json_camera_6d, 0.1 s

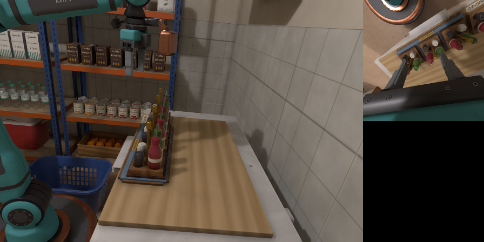R -149 -167 747, -9 92 39, 29 -35 89, 70. Camera 472, 9 -91 -39
{"arm": {"position": [-0.149, -0.167, 0.747], "rotation": [-0.952, -0.198, 0.234, 0.291, -0.352, 0.890], "gripper": 0.070}}

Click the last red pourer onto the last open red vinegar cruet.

{"arm": {"position": [-0.152, -0.164, 0.754], "rotation": [-0.951, -0.203, 0.232, 0.293, -0.356, 0.888], "gripper": 0.070}}
